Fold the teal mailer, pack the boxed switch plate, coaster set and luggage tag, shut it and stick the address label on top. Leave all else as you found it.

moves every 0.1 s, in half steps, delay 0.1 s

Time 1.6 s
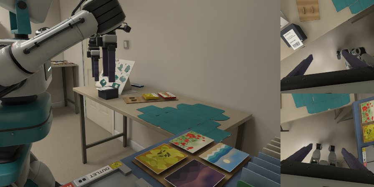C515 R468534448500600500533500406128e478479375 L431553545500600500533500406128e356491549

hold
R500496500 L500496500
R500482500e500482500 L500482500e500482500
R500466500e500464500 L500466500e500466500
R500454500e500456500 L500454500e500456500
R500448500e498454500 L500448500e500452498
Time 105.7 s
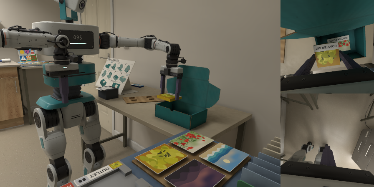C515 R416564457500600500432500427000e357494411 L547572510499600500566501425100e517497578

L560508451
L542508469499498496500
L527506485
L515502492
L507500496
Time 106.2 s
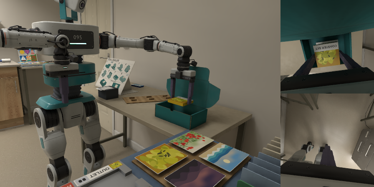C515 R416564457500600500432500427000e357494411 L558574502500600500569500427100e516498564

hold
hold
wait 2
L502522501
L505544503
L503562503
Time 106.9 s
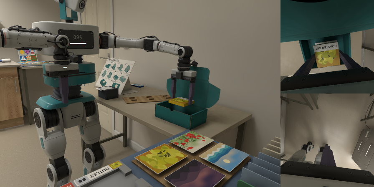C515 R416564457500600500432500427000e357494411 L558577502500600500569500427100e516501563

L502568501
L502564501
L502552500
L500538500
L500524500500500500510
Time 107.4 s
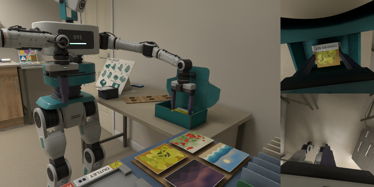C515 R416564457500600500432500427000e357494411 L559593502500600500569500427100e514509560

L500510500
hold
hold
hold
hold
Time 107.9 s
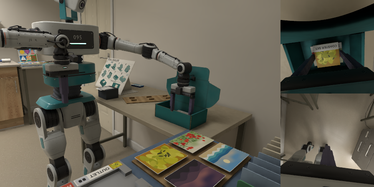C515 R416564457500600500432500427000e357494411 L559595502500600500569500427110e514509560

L500494500e502490500
L500470500
L500438500
L493412504
L484400512
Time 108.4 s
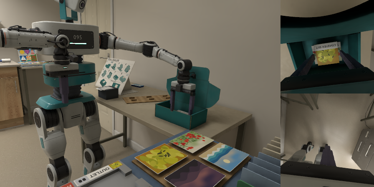C515 R416564457500600500432500427000e357494410 L559586502500600500569500427110e515503563

L460420530e511456565
L435450548500502502496e507464589
L421478564500510502500
L417492573500516502500
L418500577500520502500
